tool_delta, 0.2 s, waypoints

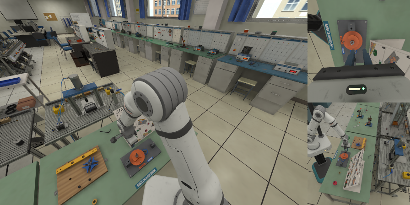R -150 653 340, -1 100 1, -69 -1 72, 24. Base. Camera 836, 0 65 76, 100 0 0

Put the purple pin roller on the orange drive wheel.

R499502501501499499500 B582506605
